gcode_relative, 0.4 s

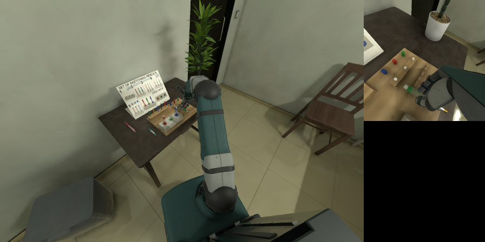R 701 -92 66, 2 52 -86, 43 -78 -46, 9, tips 15 33 124, 22 57 126, 4 58 125. Base. Camera 14 148 728, 62 -21 -75, -32 -95 0

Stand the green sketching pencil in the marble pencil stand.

G91 G1 X-5.1 Y3.8 Z29.7 A0.3 B-8.4 C-4.0 S0.0
